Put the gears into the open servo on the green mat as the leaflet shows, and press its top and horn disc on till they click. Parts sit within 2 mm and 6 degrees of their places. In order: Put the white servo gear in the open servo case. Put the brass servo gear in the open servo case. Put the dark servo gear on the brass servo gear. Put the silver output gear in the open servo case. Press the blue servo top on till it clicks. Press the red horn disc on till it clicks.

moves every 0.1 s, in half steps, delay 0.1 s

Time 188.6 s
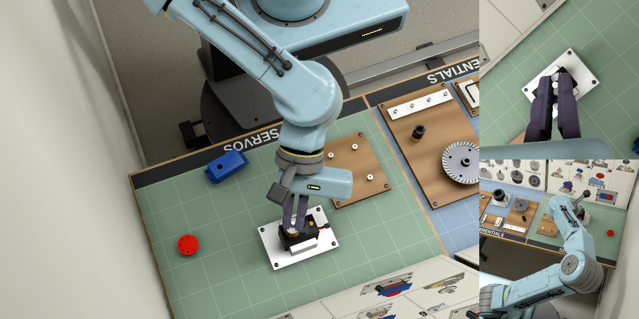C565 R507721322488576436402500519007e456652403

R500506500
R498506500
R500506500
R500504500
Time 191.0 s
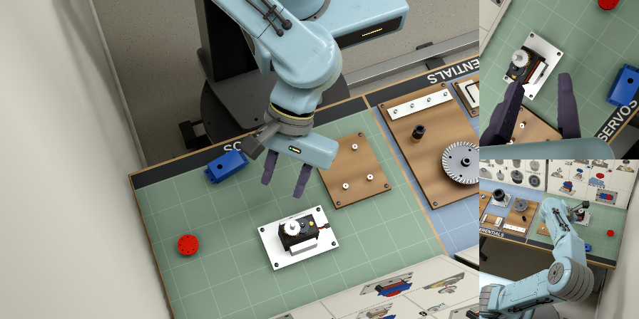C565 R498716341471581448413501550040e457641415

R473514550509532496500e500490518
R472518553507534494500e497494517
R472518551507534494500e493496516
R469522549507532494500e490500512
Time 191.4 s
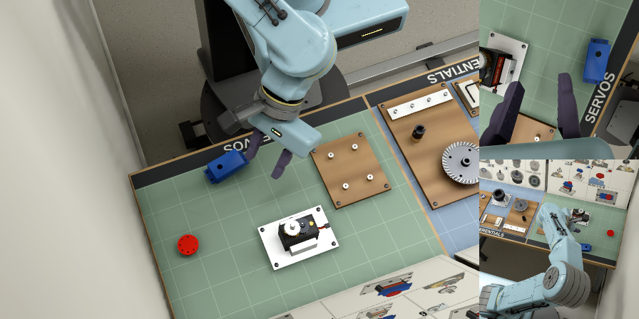C565 R491720353462585463430500572040e457639419

R468528545507532494500e486506509
R469532539505530495500
R471532530505526495500
R477532519503518495500
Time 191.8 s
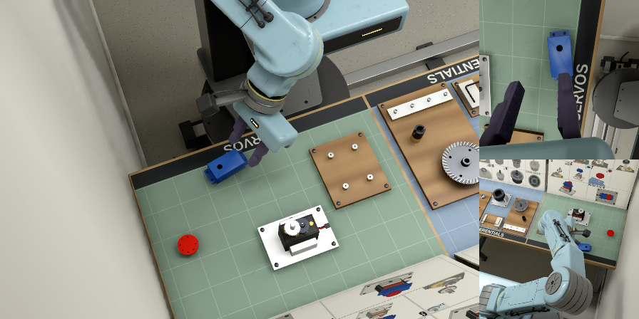C565 R486726361459587474446500584040e453641421

R481530508502510498500
R488522500
R493514497
R495508497
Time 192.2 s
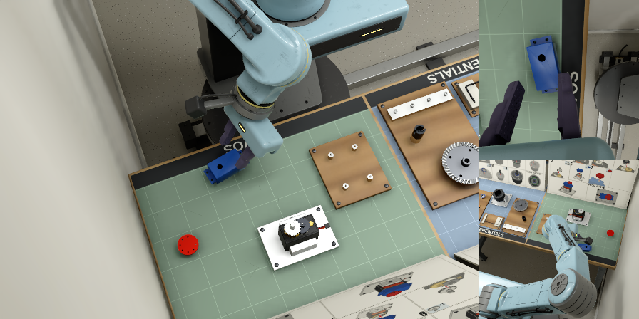C565 R483731361459588476449500586040e451644419

R496506499
hold
hold
hold
R495514497
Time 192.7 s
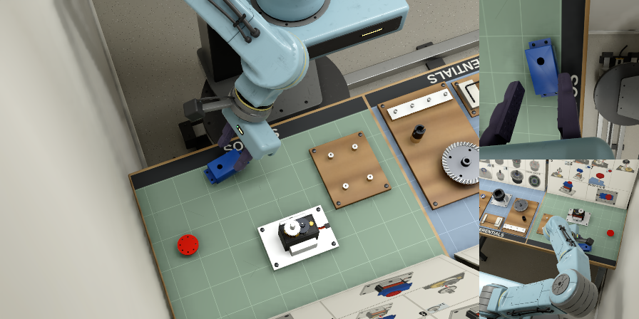C565 R482731361459588476449500586040e451644419

R491528494e485524485
R488530492
R489524494
R495516495
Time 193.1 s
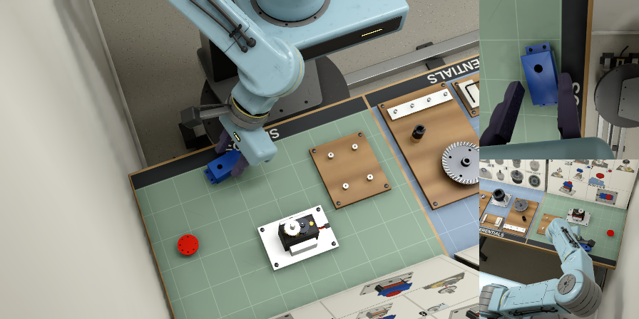C565 R480737360459588476449500586040e448649416

R497510495
R499504496
R500504498
hold
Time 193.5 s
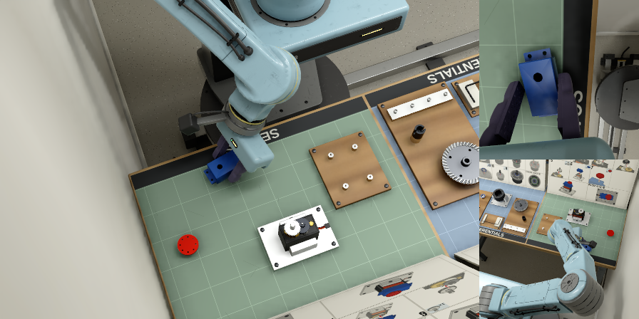C565 R479739359459588476449500586040e448650415

hold
R500500500500500498460
hold
hold
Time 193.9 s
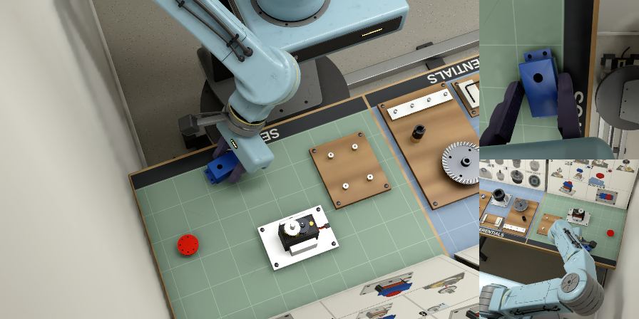C565 R479739359460588476449500586032e448650415

hold
hold
hold
R500496500
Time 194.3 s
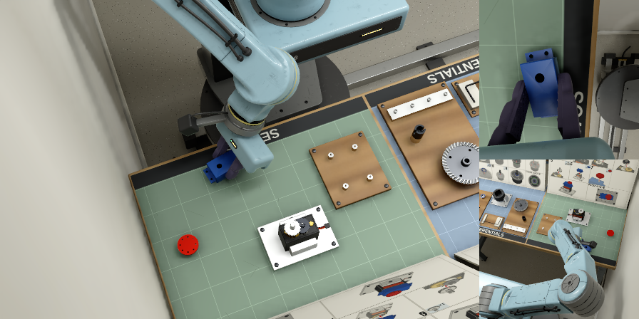C565 R479739359460588476449500586031e448650415

R502484498
R505468495500502502500
R515450485500506502500e522474506
R527438472500508500500e530474496
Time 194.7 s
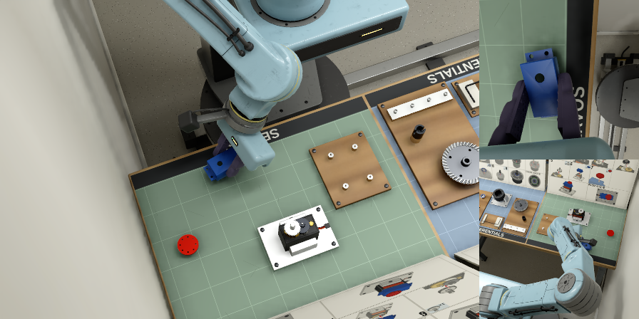C565 R481732357459588477451500587031e451646417

R540436457502510500500e542474477
R552442445502512500500e553480459
R560450435500512500500e559488447
R560460435500512500500e560496443
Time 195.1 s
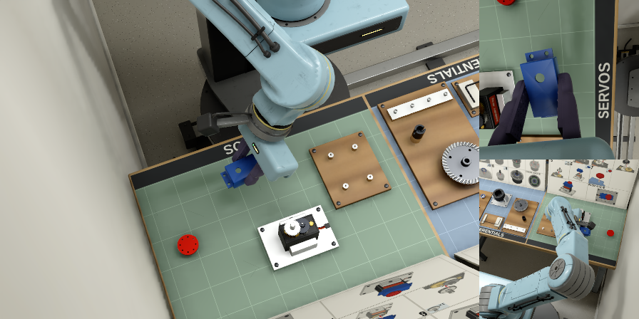C565 R491720346457588481458500591031e461642409

R564468432500512500500e563504436
R566478432500512500500e562512434
R556494442498508502500e554516442
R545506452498504500500e543520450
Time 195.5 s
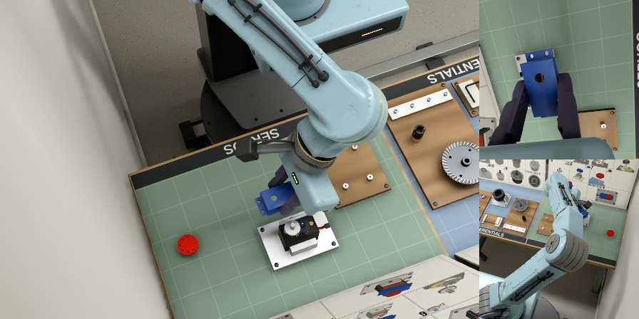C565 R506715330455588484466500594031e475644395

R525518472500502500500e522520469
R510524490e506518480
R504522497
R502516500
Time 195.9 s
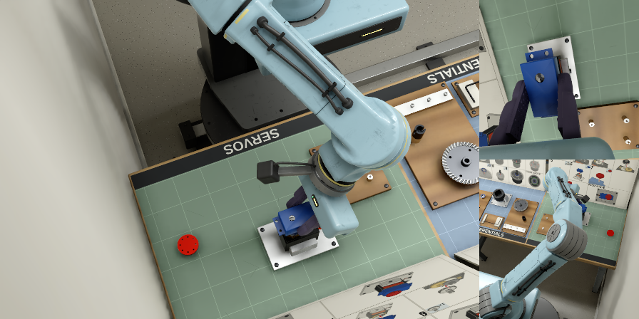C565 R508719328455588485467499594031e477648390

R500510500
R498506500
hold
R500502500
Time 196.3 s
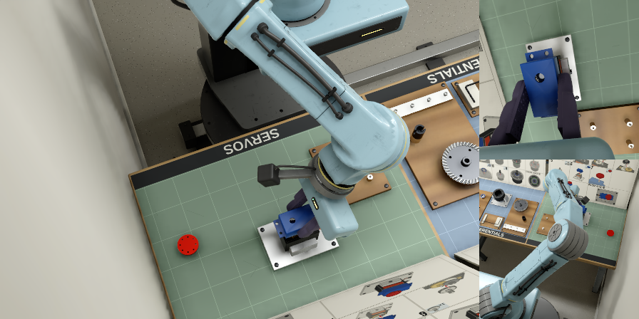C565 R508721328455588485467499594031e477649390

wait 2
R502504498498500500500
R502506498
R502506498
R500506500
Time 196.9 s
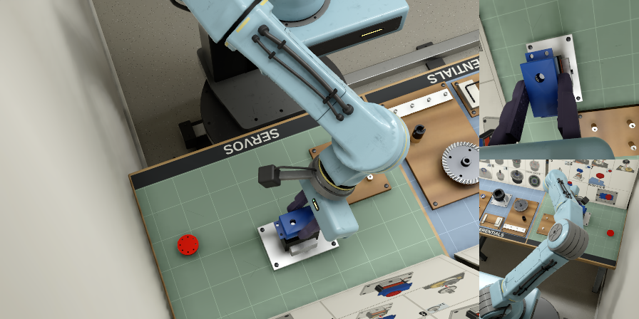C565 R509722327455588484467500594031e477649389

R500510500
R500514500
R502516500
R500514500
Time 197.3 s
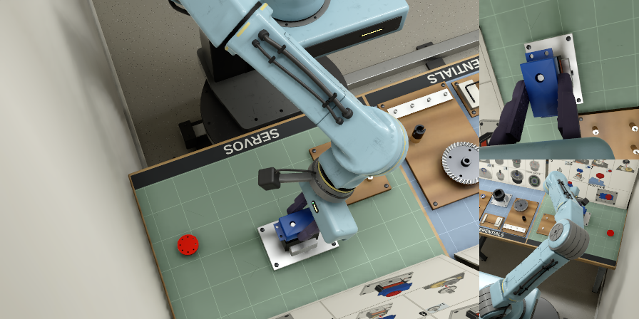C565 R509724327455588484467500594031e477651388

R500510500
R500508500
R498506500
hold
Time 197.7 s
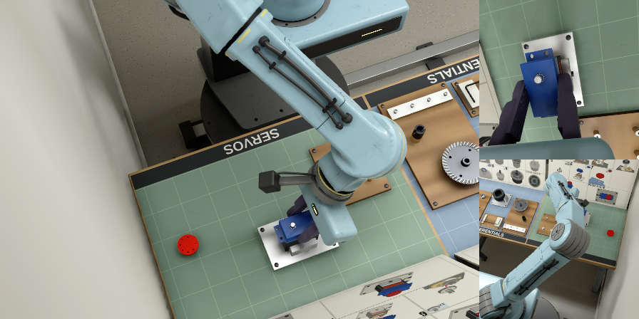C565 R509726327455588484467501594031e477651387

R500504500500500500500
R504504497
R502506500
R500506502
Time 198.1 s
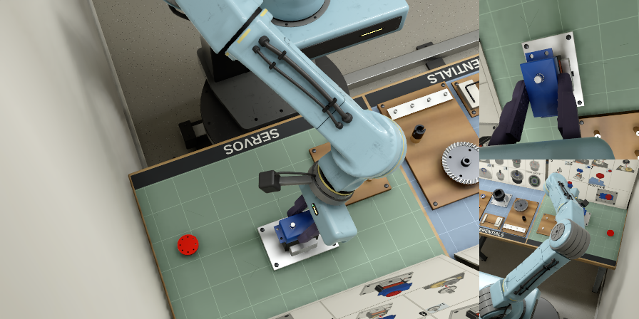C565 R509726327455588484467501594031e477651387

R498506500
R497506496
hold
R500508500
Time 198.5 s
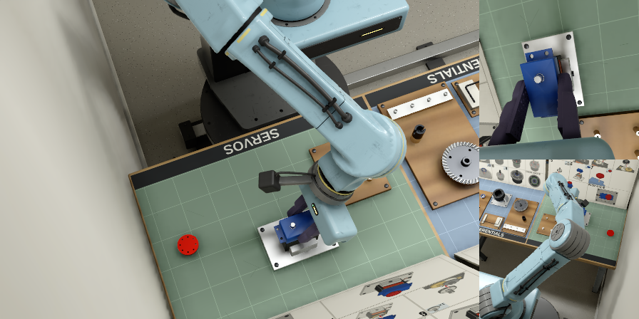C565 R509726327456588484467501594031e477651387

R500514500e494512493
R498520500
R498520498
R500520498
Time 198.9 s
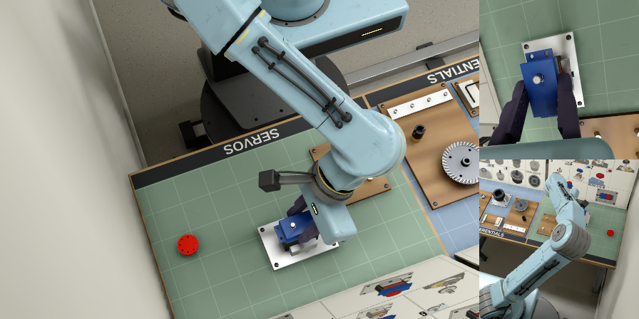C565 R509726327455588483467502594031e476652387

R500516498
R500510500
R500506500
R500502500
R500498500
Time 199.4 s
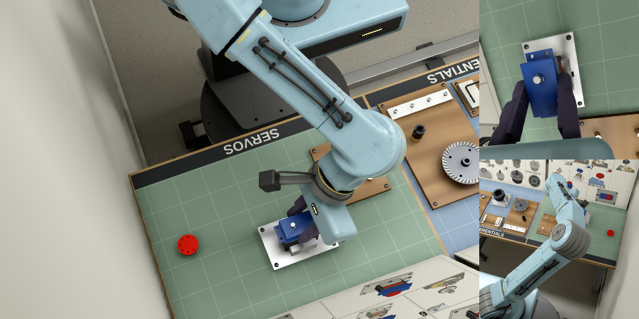C565 R509726327455588483467501594031e477652387

hold
hold
R500498500502500500510
R500498500502500500509
hold
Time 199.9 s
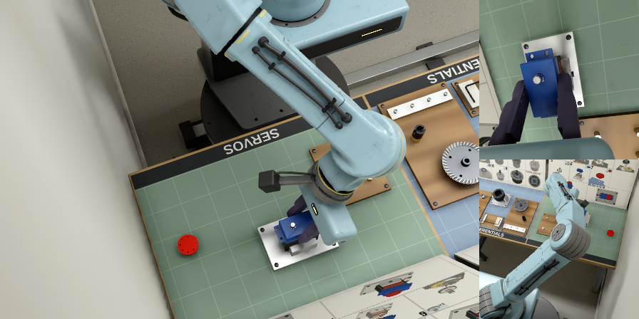C565 R509726328455588484467501594036e477652387

hold
R500498500
hold
R500490502
